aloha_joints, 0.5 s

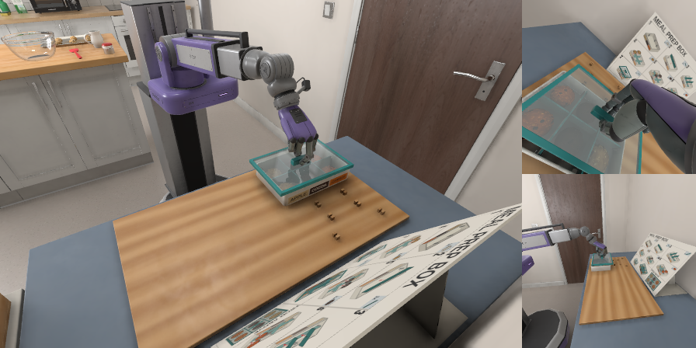R joints -1 97 97 -5 -60 8, 736 10 101, 0 0 -100, 99 -11 0, 12, tips 15 34 122, 24 61 123, 6 61 123, -8 28 64, -17 30 56. Torso joints 612. Base. Camera 1134 -424 511, -62 47 -63, 60 80 0
[-0.013, 1.692, 0.097, -0.088, -1.050, 0.140, 0.13, 0.015, 0.034, 0.122, 0.024, 0.061, 0.123, 0.006, 0.061, 0.123, -0.008, 0.028, 0.064, -0.017, 0.030, 0.056, 0.612, 0.000, 0.000, 0.000]

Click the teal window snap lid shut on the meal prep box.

[-0.017, 1.687, 0.096, -0.086, -1.049, 0.144, 0.00, 0.016, 0.043, 0.119, 0.023, 0.057, 0.122, 0.006, 0.056, 0.121, -0.008, 0.028, 0.063, -0.016, 0.031, 0.057, 0.612, 0.000, 0.000, 0.000]
